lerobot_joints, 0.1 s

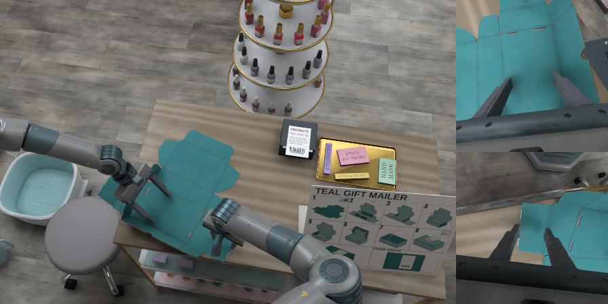R joints 88 38 -117 111 -103 61 -99, 528 -176 33, 1 6 -100, 8 100 6, 56. L joints 84 34 -119 101 -81 33 -38, 550 66 19, -4 -51 -86, -100 7 0, 89. Torso joints 754. Base. Camera 192 -353 1339, 42 20 -88, 40 -92 -1
{"right_j1.pos": 87.7, "right_j2.pos": 37.8, "right_j3.pos": -116.6, "right_j4.pos": 111.3, "right_j5.pos": -102.5, "right_j6.pos": 61.1, "right_j7.pos": -99.0, "right_grip.pos": 44, "left_j1.pos": 84.1, "left_j2.pos": 34.5, "left_j3.pos": -118.5, "left_j4.pos": 100.9, "left_j5.pos": -80.8, "left_j6.pos": 33.2, "left_j7.pos": -38.3, "left_grip.pos": 70, "t1.pos": 754.2, "forward.pos": 0.0, "left.pos": 0.0, "turn_left.pos": 0.0}

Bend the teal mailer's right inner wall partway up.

{"right_j1.pos": 87.7, "right_j2.pos": 37.5, "right_j3.pos": -116.6, "right_j4.pos": 110.5, "right_j5.pos": -101.9, "right_j6.pos": 61.3, "right_j7.pos": -100.1, "right_grip.pos": 44, "left_j1.pos": 82.4, "left_j2.pos": 33.4, "left_j3.pos": -119.1, "left_j4.pos": 99.3, "left_j5.pos": -81.5, "left_j6.pos": 32.3, "left_j7.pos": -38.5, "left_grip.pos": 70, "t1.pos": 752.0, "forward.pos": 0.0, "left.pos": -0.3, "turn_left.pos": 0.0}
